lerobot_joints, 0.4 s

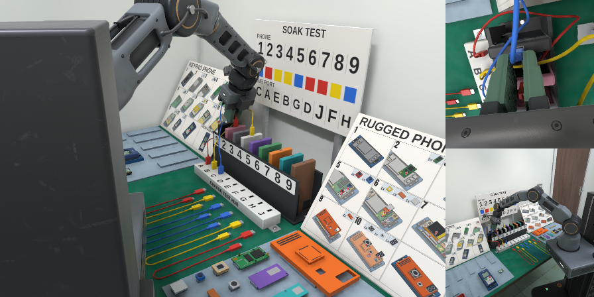R joints 43 50 71 27 52 -80, 548 -361 976, 37 15 -92, 36 -93 0, 11. Torso joints 548. Base. Camera -461 -154 1307, 90 -16 -39, -18 -98 0
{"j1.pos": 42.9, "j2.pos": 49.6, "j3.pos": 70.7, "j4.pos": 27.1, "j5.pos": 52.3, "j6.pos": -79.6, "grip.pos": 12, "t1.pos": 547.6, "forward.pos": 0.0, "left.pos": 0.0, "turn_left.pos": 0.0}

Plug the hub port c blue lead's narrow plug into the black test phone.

{"j1.pos": 42.7, "j2.pos": 48.5, "j3.pos": 70.0, "j4.pos": 26.0, "j5.pos": 53.9, "j6.pos": -78.1, "grip.pos": 0, "t1.pos": 548.0, "forward.pos": 0.1, "left.pos": 0.0, "turn_left.pos": 0.0}
